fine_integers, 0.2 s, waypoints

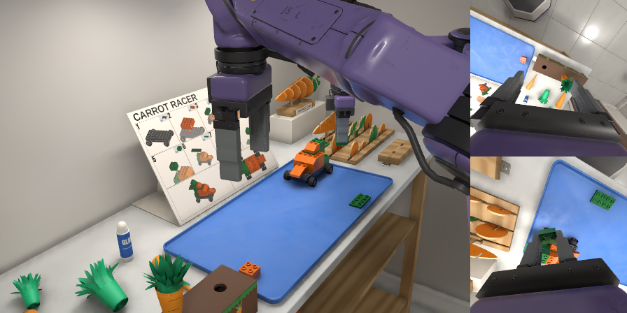R 432 -342 128, 0 0 -100, -33 95 0, 31. L 444 301 329, 0 0 -100, 0 100 0, 94. Camera 217 820 574, 39 -83 -40, -91 -41 -5
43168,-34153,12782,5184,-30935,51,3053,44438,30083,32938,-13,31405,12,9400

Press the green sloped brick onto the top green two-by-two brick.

46856,-34537,14069,12014,-28983,66,53,44445,30096,32930,-14,31412,2,9400
